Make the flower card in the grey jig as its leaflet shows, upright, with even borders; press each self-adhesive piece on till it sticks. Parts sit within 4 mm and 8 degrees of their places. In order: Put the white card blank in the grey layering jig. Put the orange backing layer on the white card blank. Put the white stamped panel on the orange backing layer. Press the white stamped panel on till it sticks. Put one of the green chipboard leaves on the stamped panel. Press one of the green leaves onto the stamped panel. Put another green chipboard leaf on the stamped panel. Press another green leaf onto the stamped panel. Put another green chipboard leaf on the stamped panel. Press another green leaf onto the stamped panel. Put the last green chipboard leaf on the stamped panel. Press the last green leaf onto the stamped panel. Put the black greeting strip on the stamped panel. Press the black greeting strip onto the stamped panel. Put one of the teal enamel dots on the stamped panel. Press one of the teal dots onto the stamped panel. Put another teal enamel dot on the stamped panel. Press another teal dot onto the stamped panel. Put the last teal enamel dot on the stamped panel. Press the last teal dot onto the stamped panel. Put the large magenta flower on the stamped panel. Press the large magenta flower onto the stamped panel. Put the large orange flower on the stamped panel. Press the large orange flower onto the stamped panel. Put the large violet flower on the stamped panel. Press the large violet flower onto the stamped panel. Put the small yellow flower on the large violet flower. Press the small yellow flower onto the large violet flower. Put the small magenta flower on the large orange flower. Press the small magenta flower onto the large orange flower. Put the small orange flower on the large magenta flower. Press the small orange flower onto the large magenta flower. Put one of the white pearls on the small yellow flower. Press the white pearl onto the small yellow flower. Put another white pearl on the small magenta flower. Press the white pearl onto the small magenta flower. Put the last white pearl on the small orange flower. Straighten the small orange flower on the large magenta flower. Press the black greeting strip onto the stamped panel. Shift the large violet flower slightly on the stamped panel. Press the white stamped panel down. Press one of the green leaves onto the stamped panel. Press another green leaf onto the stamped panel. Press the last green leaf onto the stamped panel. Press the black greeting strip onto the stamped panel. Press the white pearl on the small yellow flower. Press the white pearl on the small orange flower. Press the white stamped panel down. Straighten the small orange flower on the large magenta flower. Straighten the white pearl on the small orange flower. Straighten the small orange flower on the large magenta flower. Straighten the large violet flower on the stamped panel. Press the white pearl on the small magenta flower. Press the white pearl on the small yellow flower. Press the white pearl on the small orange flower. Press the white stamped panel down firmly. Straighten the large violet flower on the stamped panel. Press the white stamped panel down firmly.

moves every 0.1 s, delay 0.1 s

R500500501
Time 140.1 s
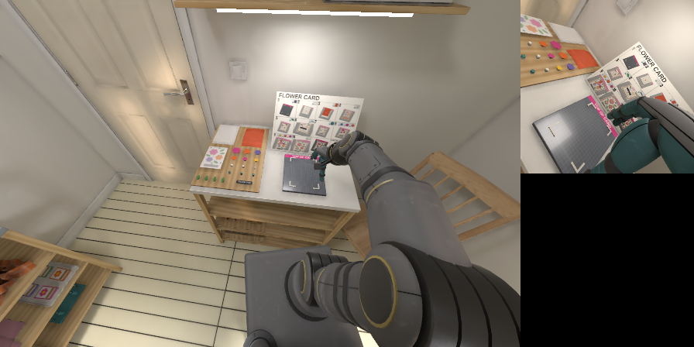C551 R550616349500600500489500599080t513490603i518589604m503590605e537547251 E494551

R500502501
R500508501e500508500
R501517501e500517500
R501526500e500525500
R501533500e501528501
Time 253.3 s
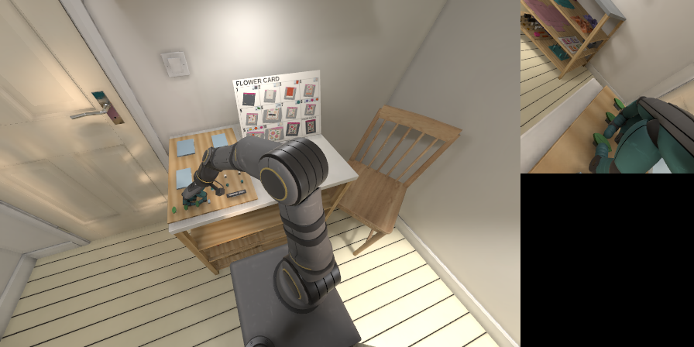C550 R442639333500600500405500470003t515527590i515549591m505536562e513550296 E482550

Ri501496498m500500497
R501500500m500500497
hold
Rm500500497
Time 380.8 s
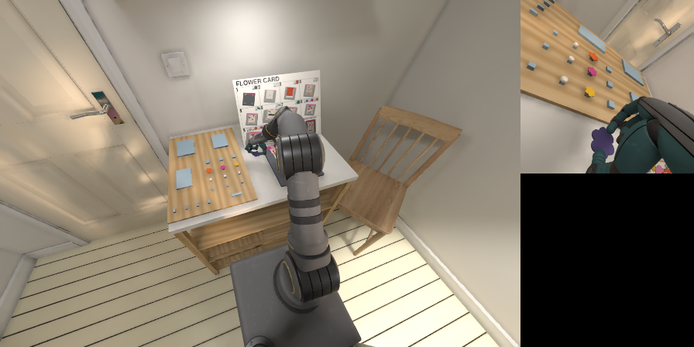C550 R496632391500600500402500521015t514519591i515557592m506537557e521559314 E482550

R570501486t499501499i500496498
R569507487500499500500
R564513487
R546512491m500500501
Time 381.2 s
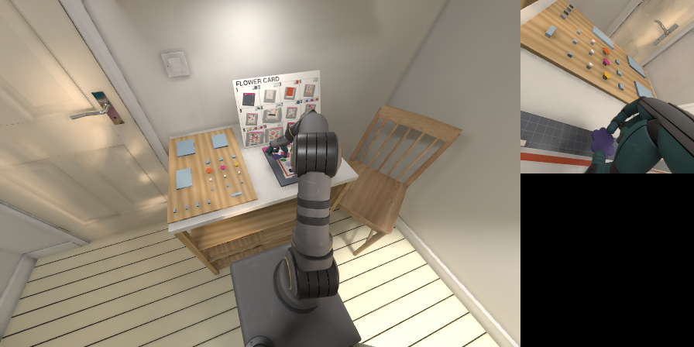C550 R521632386500600500402500520015t514519591i514557592m506537556e528558313 E482550

R526508495
hold
hold
R501500500
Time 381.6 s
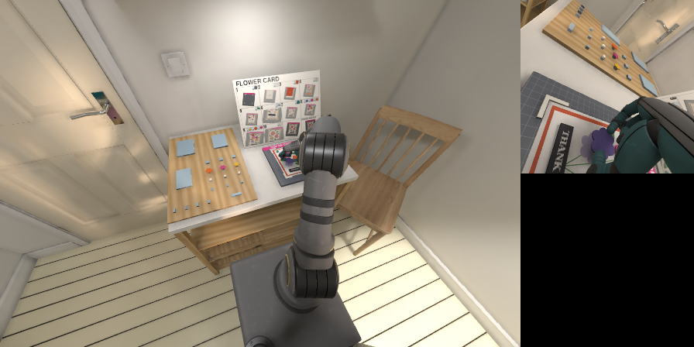C550 R534636381499600500402499520015t514519591i514557592m506537557e534560312 E482550

hold
R500500500
R500505499
R501509498
R501511498
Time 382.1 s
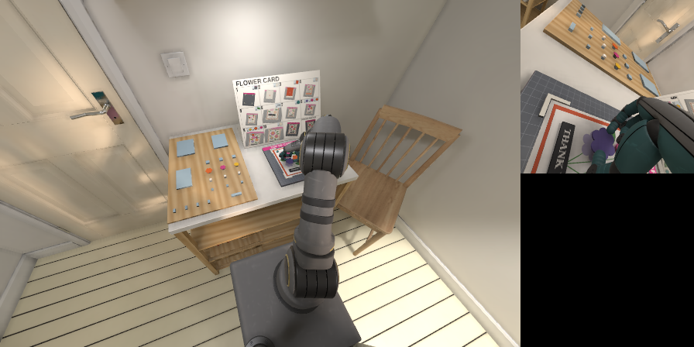C550 R534636381500600500402500520015t514519591i514557592m506537557e534560312 E482550

R501510499i501497499
Rt500501500i500499500
Rt500499500i500501500
Rt500498500
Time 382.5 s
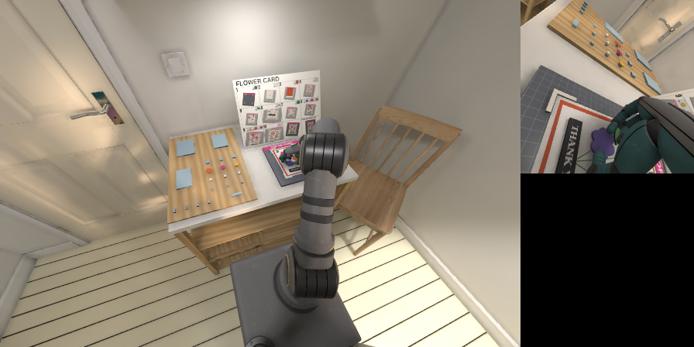C550 R534640381500600500402500520015t514519591i514557592m506537557e534561313 E482550

Rt500497500i500502500
Rt500497500i500503500
Rt499496500i499506500m500500502
Rt499498500m500500504
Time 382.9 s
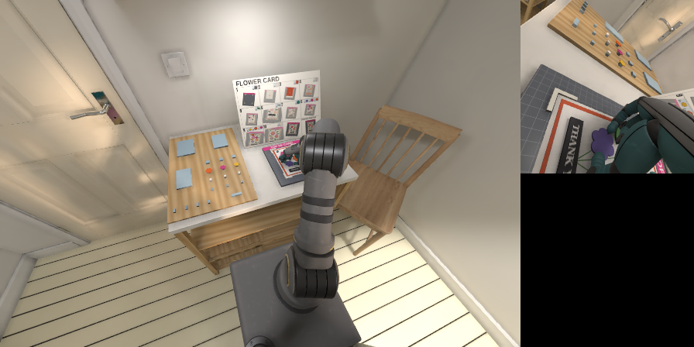C550 R534640381500600500402500520019t514516591i514559592m506537557e534561313 E482550

Ri499504500
Rm500500503
hold
hold
R504496500499500498500
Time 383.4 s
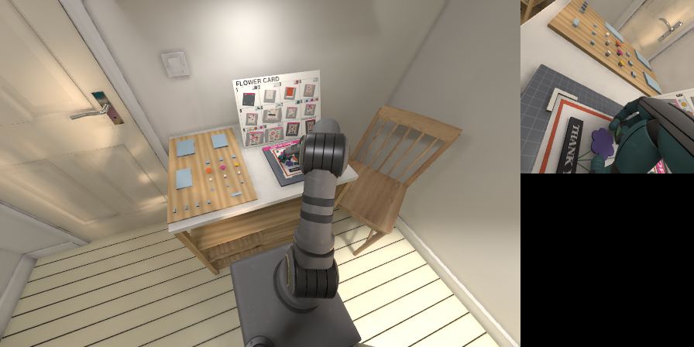C550 R534640381500600500402500520024t513514591i513564592m506537562e534561313 E482550

R508493499499500496500
R514494499499500494500
R517497498498500493500
R514503499499500494500
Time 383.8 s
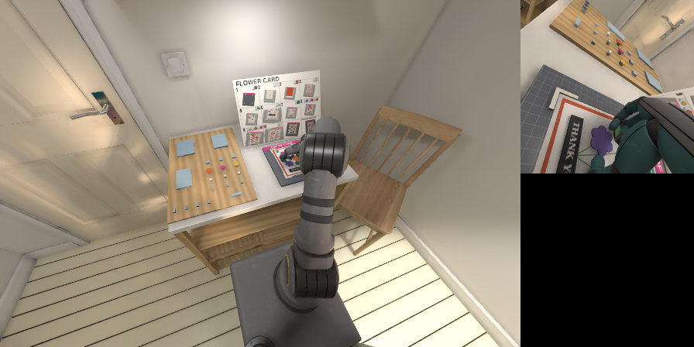C550 R536639381502600500402502520024t513514591i513564592m506537562e534560312 E482550

R509507499499500496500
hold
hold
hold
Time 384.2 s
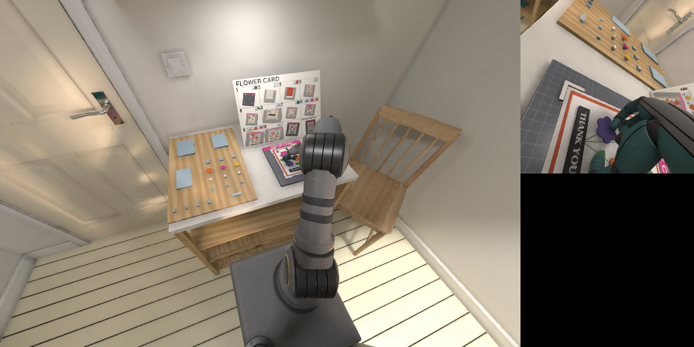C550 R538638383508600499402508520024t513514591i513565591m506537562e532560315 E482550

R497492500t501503500i500498501
R490480500t501504500i500496501
R473474500500500500500i501495501
R456476499500500501500t500501499i500499499e483489485
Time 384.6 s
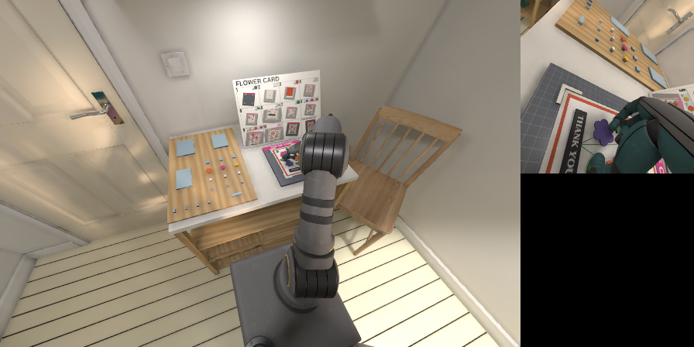C550 R539636380508600498402509520020t514517591i514563592m506537562e534560312 E482550

R443486499500500502500t500499500i500498500
R437493500501500503500t500498500
R434497500501501503500t500501499i501496499m500500499
R434499499501501503500t500501500i500499500m500500501
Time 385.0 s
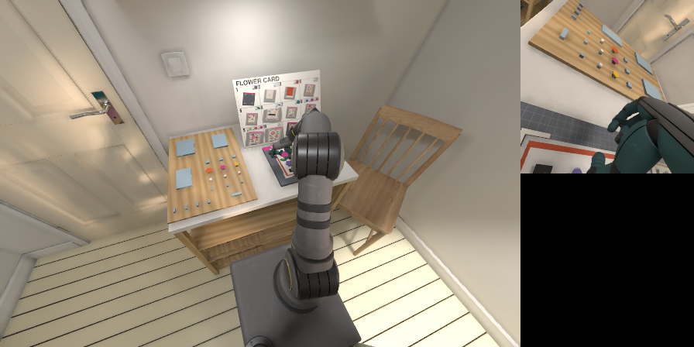C550 R519630383507600499402507520019t514516591i514560591m506537562e527556310 E482550

R433499499500501503500t500504499i500498499m500500499
R433500499500500503500t500501501i499501501m500500501
R433500499501500504500t500501500
R434501499
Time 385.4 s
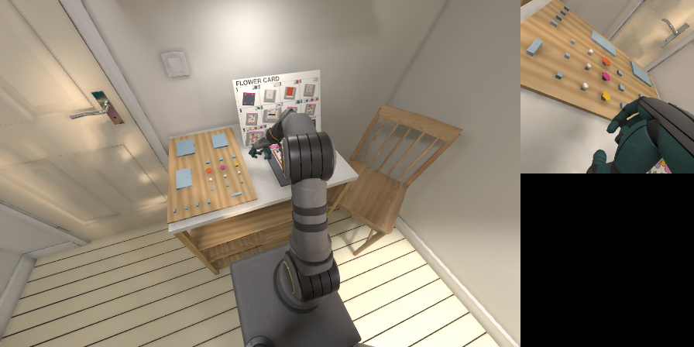C550 R498630382504600499402504520016t514519590i514559591m506537562e522555308 E482550

R435505499501501503500i500501500
R439510499
R455509500
R474506500
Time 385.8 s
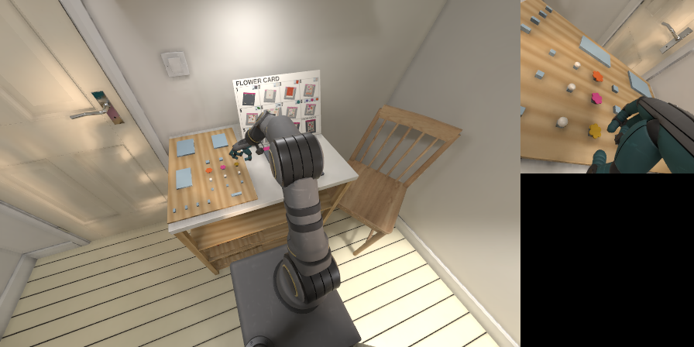C550 R478632382501600500402501521016t514519590i514560592m506537562e517556308 E482550

hold
R497500500500500501500
R500500500
hold
